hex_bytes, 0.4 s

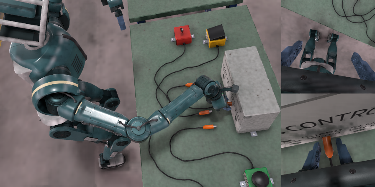R 204 1069 527, 48 88 3, 9 -2 -100, 34. L -196 719 756, 0 100 0, 26 0 -97, 110. Base. Camera 1945, -14 86 49, 99 16 0

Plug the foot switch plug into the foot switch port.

65B8155C88148047D8AFB800800800800800800000800800800
